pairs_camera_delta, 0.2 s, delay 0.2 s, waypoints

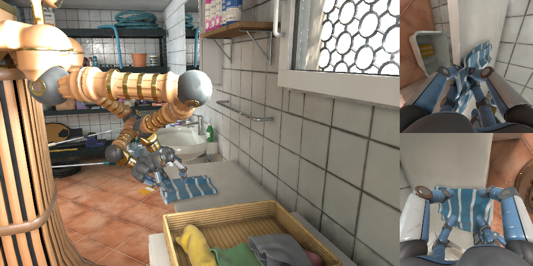R -108 214 1274, 45 83 34, -79 19 59, 84, tips 0 -52 179, 52 0 179, 0 52 179, -52 0 179. L -172 236 1425, 79 50 35, 21 -76 62, 6, tips 0 12 179, 17 -3 181, 7 -14 182, -10 1 180. Base. Camera 611, -1 -97 -25

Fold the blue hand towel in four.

R: position x=-21 y=+13 z=+2 rotation rx=+1.5 ry=+1.7 rz=-6.7 grip=-1 index index_x=+0 index_y=+0 index_z=+0 middle middle_x=+0 middle_y=+0 middle_z=+0 ring ring_x=+0 ring_y=+0 ring_z=+0 | L: position x=+0 y=+0 z=-2 rotation rx=-0.1 ry=-0.2 rz=+0.3 grip=-6 thumb thumb_x=+0 thumb_y=-8 thumb_z=-4 index index_x=-16 index_y=+2 index_z=-8 middle middle_x=-7 middle_y=+17 middle_z=-9 ring ring_x=+14 ring_y=-1 ring_z=-7 | base forward=+0 left=+0 turn_left=+0.0
